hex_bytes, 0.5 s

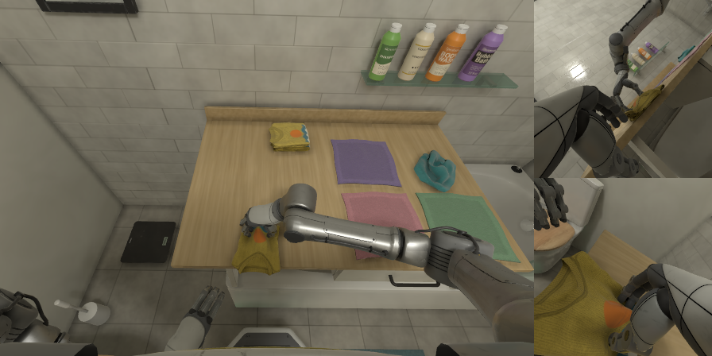R -10 726 334, 0 100 0, -98 0 19, 47, tips 13 19 134, 25 83 135, 6 81 135, -11 77 131. L -134 743 127, 18 68 71, -40 71 -58, 59, tips 12 -13 134, 25 -88 135, 7 -89 135, -12 -89 131. Base. Head 0 52. Camera 1610, 2 79 61, 100 -2 0

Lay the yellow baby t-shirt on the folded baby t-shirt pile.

93A8008018047FAB2E8C08008008008008008008008008008008008008008008008008008006D4800800800800800800800800800800800800800800800800800
